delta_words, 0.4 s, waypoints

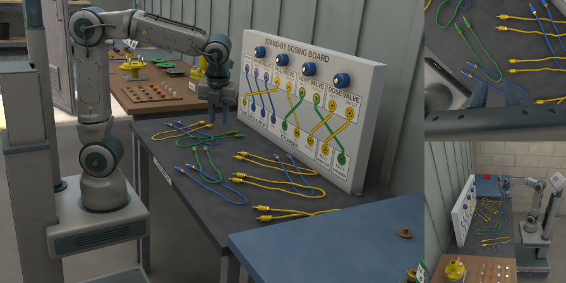R 38 398 1175, 7 97 24, 96 0 -29, 28. Base. Camera 604, 2 37 93, 100 -4 0

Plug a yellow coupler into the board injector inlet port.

R right 30 down 35 away 6 tipaway 9 ccw 25 close 3
